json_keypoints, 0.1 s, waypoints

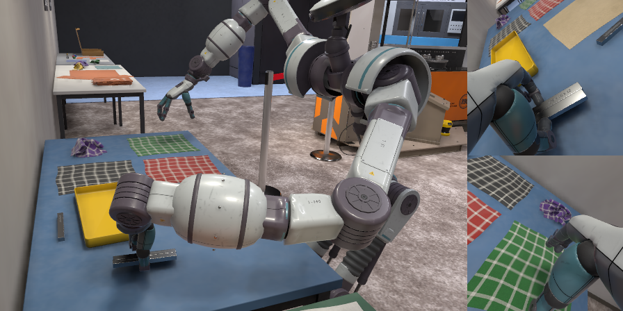R 465 -690 989, 0 0 -100, 100 0 0, 119, tips 21 -14 152, 30 130 154, 6 130 155. L 790 240 868, 0 -1 -100, 5 100 -1, 13, tips 25 -37 133, 26 -84 134, 9 -56 79. Base. Camera 916 1081 1433, -37 -87 -33, -93 37 4
{"right": {"points": [464.7, -690.6, 1109.2, 395.1, -690.4, 989.3, 534.1, -690.5, 989.2], "thumb": [21.3, -13.6, 151.9], "index": [29.9, 129.6, 153.6], "middle": [5.7, 130.3, 154.5]}, "left": {"points": [790.4, 240.7, 987.7, 791.0, 256.1, 867.6, 789.2, 223.5, 867.9], "thumb": [24.7, -36.9, 133.1], "index": [25.6, -83.7, 134.4], "middle": [8.6, -56.2, 78.8]}, "base": [0.0, 0.0, 0.000]}

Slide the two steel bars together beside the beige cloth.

{"right": {"points": [464.1, -690.3, 1109.8, 394.9, -690.2, 989.7, 533.9, -690.4, 990.0], "thumb": [21.2, -13.5, 151.9]}, "left": {"points": [755.7, 227.2, 1010.7, 755.2, 236.7, 890.6, 756.3, 216.7, 890.7], "thumb": [25.6, -49.3, 127.3], "index": [27.8, -70.8, 128.4], "middle": [8.6, -56.3, 78.8]}, "base": [0.1, -0.3, 0.000]}
